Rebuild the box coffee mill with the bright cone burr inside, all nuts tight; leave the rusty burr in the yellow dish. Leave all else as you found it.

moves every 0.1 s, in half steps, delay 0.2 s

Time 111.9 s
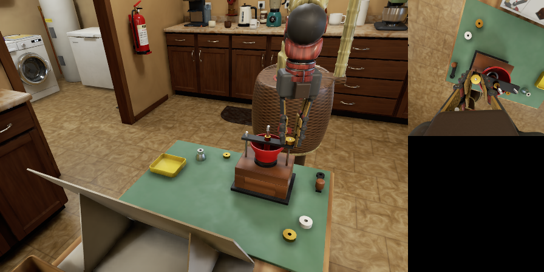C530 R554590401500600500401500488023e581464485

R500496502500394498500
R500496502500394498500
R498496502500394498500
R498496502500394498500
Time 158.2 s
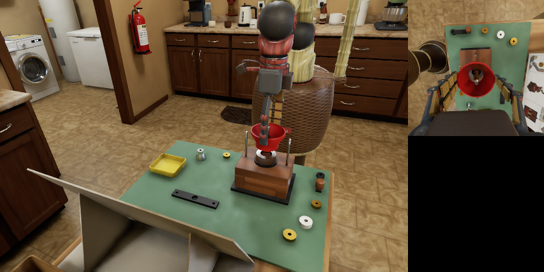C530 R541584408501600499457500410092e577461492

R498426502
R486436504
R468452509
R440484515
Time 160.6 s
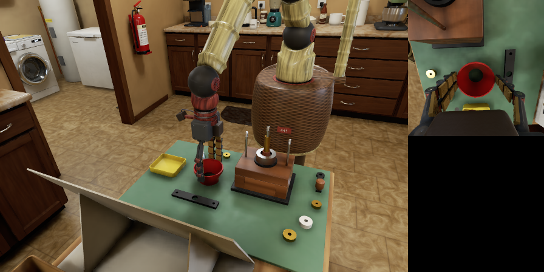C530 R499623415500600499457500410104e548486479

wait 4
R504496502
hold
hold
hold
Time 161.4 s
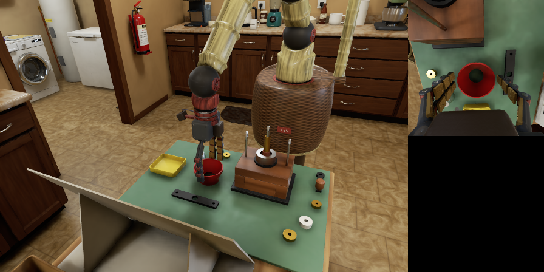C530 R499623415500600500457500410107e548486479

R502474500500500500460
R504448500500500500460
R508416500500500500460
R516398500
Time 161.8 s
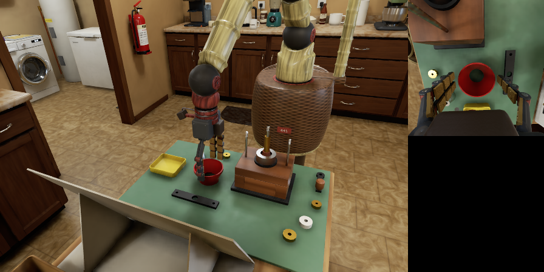C530 R499619415500600499457500410107e549483480

R526386495500500500460
R538390493502500500460
R554398491502500500460
R568404487500500500460
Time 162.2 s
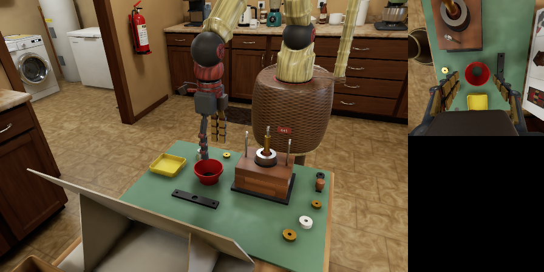C530 R505595414500600500457500410074e556472486

R582416486500500498460
R590426486
R598444484
R600458482
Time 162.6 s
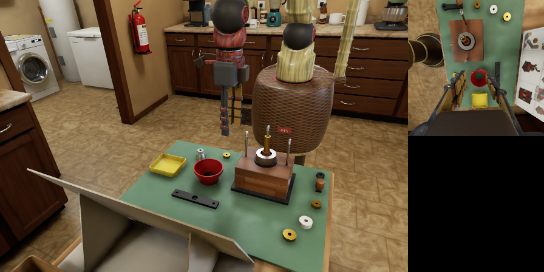C530 R520581411500600499457500410042e567463492

R592478484
R574492488
R548504495
R526508499
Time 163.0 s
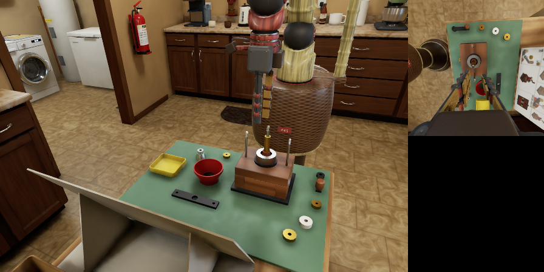C530 R539576408500600500457500410029e576459494

R510506502
hold
hold
hold
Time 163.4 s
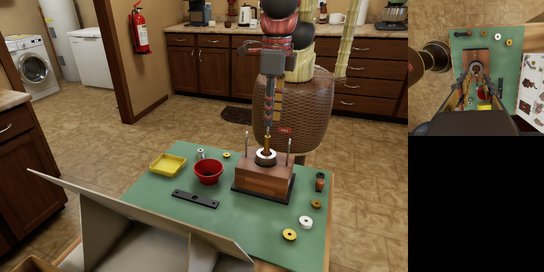C530 R542577407501600500457500410029e577459493

hold
R496498502
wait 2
R498496504
hold
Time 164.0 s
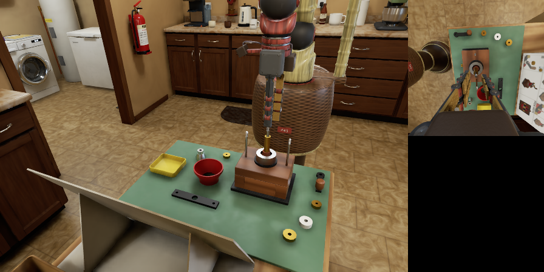C530 R541577407501600500457500410029e577460493

hold
R500512502
R500530502
R500548504
R498554504
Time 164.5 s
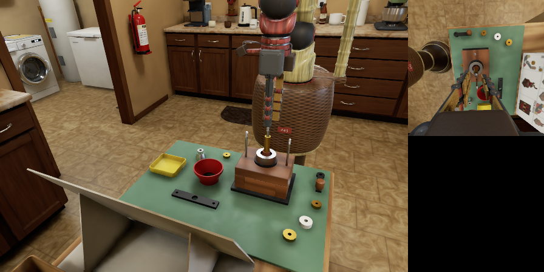C530 R541579408501600500457500410029e577460492

R498552504
R498544504500500502478
R500530504
R502520504
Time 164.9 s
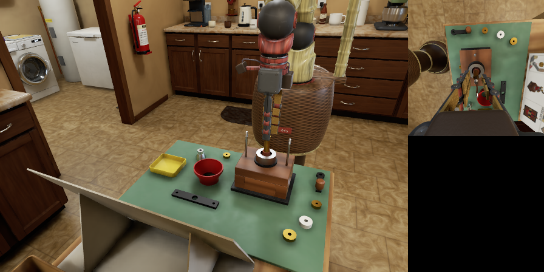C530 R541590407501600500457500410029e575464488

R500506502
hold
R498496502
hold
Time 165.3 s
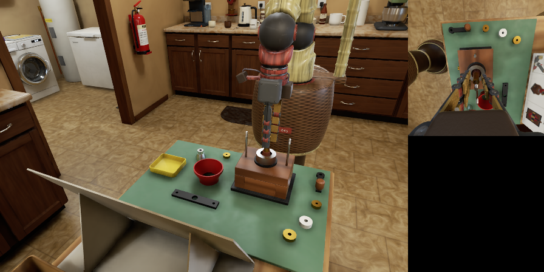C530 R541594408500600500457500410022e575465487

hold
Re496498490
hold
hold
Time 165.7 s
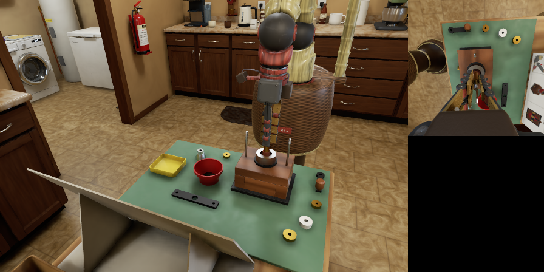C530 R541594408500600500457500410014e575465487

hold
R500476504
R500454502
R500434504
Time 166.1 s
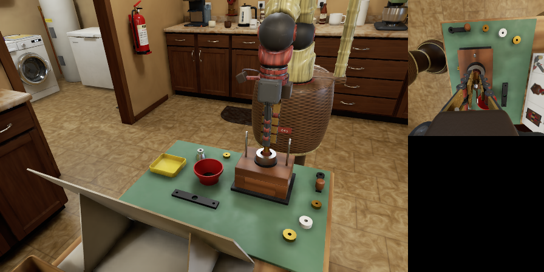C530 R541594408500600500457500410013e575464487

R500428504
R498426504500500498500
R498426502
R498432500
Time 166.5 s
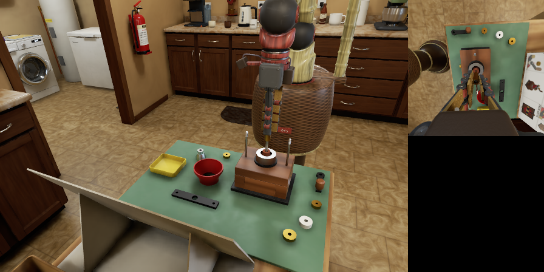C530 R541579408500600500457500410013e577460492

R498442494
R498468478
R495500462
R493538444
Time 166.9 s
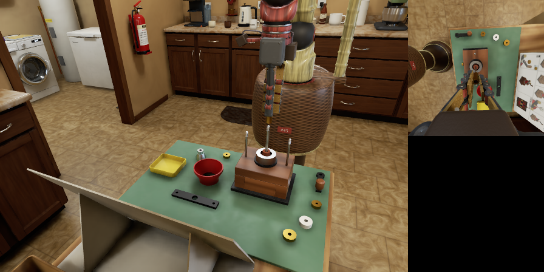C530 R541569407501600500457500410013e578458494

R491562432
R491578432
R493582436
R493586442
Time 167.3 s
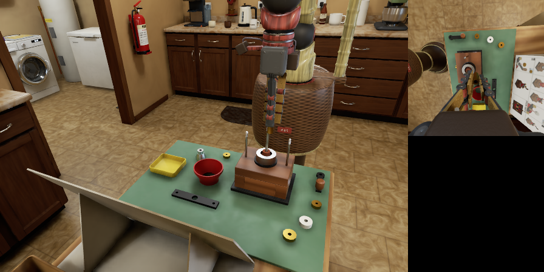C530 R539578394501600501457501410013e574467481

R493590446
R493594450
R493594452
R495594460
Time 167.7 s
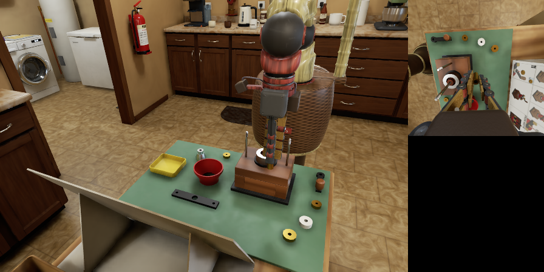C530 R538596381501600501457501410013e570481467

R497590470
R498576482
R498558492496500500516
R498540500
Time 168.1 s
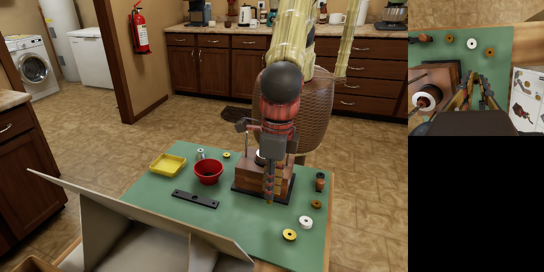C530 R537616373501600501457501410013e567495458

R500526504
R500510504
R500500502
hold
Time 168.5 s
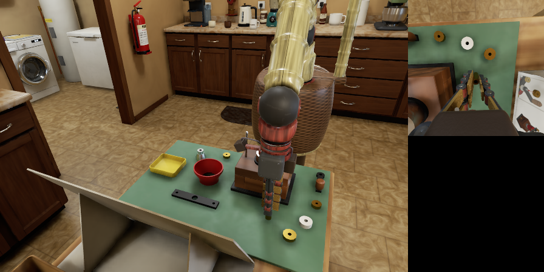C530 R537624372501600500457500410021e567498456

hold
hold
hold
hold
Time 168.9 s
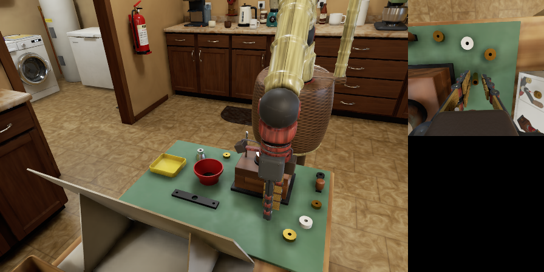C530 R537624372501600500457500410030e567498456

hold
hold
hold
hold
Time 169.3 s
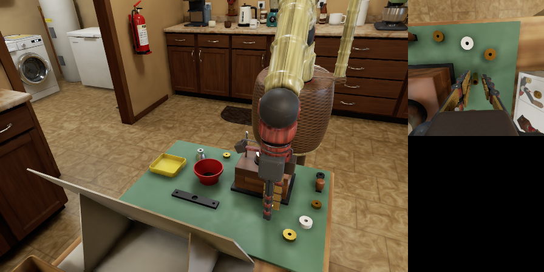C530 R537624372501600500457500410030e567498456

hold
R498474502
R498448502500500502539
R498412504
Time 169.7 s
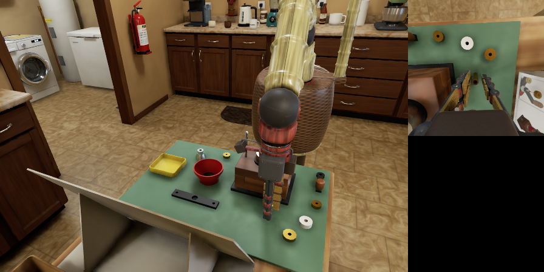C530 R537624372501600500457500410030e567498456

R502396510
R500380512
R500380518
R501384528
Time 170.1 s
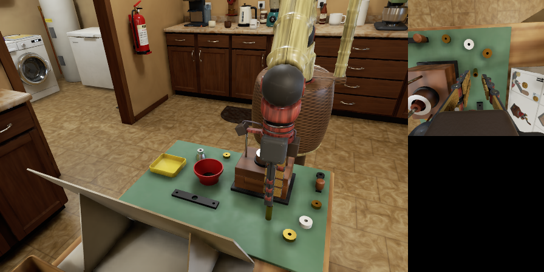C530 R537607373500600499457499410031e569487463

R503390542502500498500
R505398560
R508412578
R510440596
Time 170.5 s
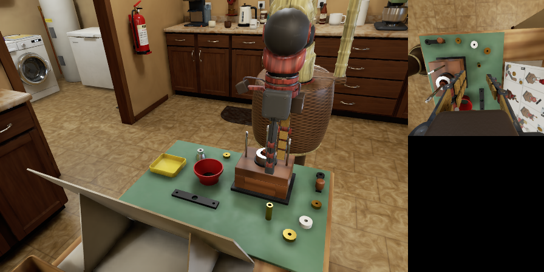C530 R538584379500600499457500410063e572473474

R512468604
R510496594
R508512576
R505520550
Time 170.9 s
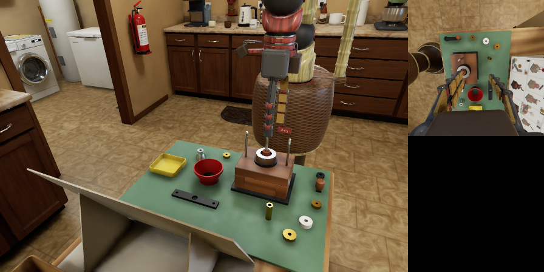C530 R540574400500600499457499410069e576461489

R503516530
R500508514
hold
hold
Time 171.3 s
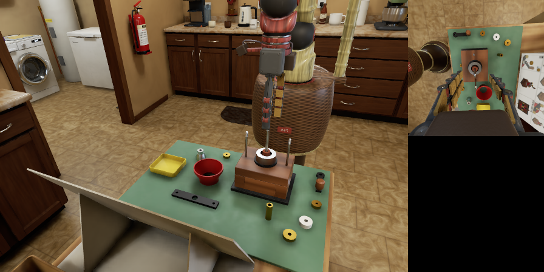C530 R541577407501600500457500410069e577459493

hold
R500516504
R500538504
R500560504
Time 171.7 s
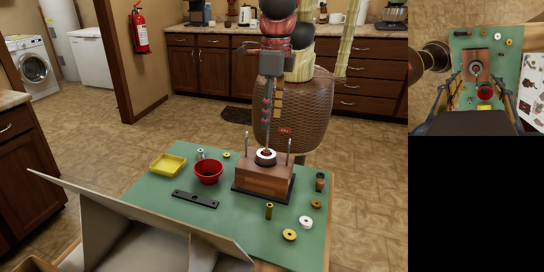C530 R541578407500600500457500410069e577460493

R498566502
R500570504
R500568504
R500564504
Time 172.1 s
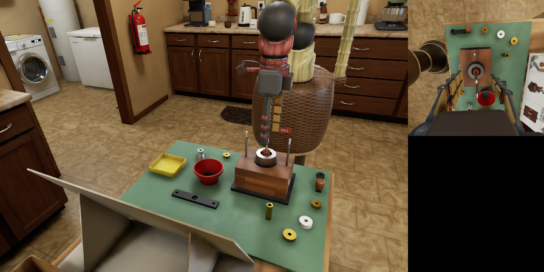C530 R541592407501600500457501410069e575465487

R500558504498500500477
R500544502
R500528504
R498510502
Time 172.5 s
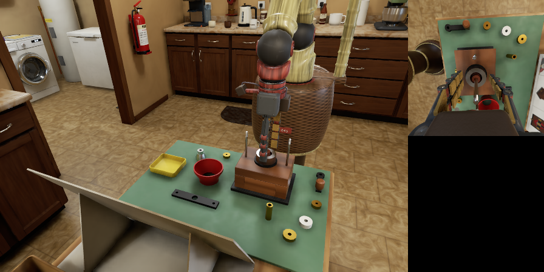C530 R541605408501600500457500410069e573470483

hold
hold
hold
R500474504
